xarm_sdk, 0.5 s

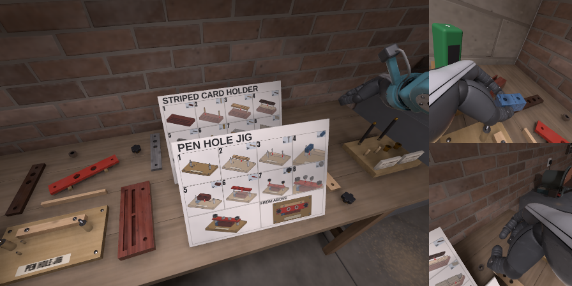R 561 -330 1174, 54 45 -71, 64 -77 0, 7, tips 17 31 107, 18 63 108, 6 43 74. L 302 540 1011, 85 5 -52, 5 -100 0, 9, tips 15 -30 124, 15 -63 125, 7 -45 62. Base. Head 0 45. Camera 126 1 1441, 71 0 -70, 0 -100 0
right.set_servo_cartesian([561.4, -330.5, 1174.0, -179.9, -44.9, 40.0])
right.set_gripper_position(65)
right.move_thumb(17.4, 30.8, 106.8)
right.move_index(17.7, 62.9, 107.8)
right.move_middle(6.4, 43.4, 73.8)
left.set_servo_cartesian([301.7, 540.4, 1010.8, -179.9, -58.8, 3.0])
left.set_gripper_position(82)
left.move_thumb(15.2, -29.9, 124.0)
left.move_index(15.2, -63.5, 125.4)
left.move_middle(6.5, -44.8, 62.4)
base.move(0.0, 0.0, 0.0)
head.move(0.1, 44.8)

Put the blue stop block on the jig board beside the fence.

right.set_servo_cartesian([561.4, -330.8, 1173.9, -179.9, -44.9, 40.0])
right.set_gripper_position(66)
right.move_thumb(17.3, 30.5, 106.7)
right.move_index(18.1, 62.7, 108.3)
right.move_middle(6.4, 43.6, 74.1)
left.set_servo_cartesian([291.5, 518.0, 984.0, -180.0, -58.8, 7.1])
left.set_gripper_position(0)
left.move_thumb(16.4, -44.2, 120.0)
left.move_index(17.4, -49.6, 121.3)
left.move_middle(6.5, -44.8, 62.3)
base.move(0.1, 0.0, 0.0)
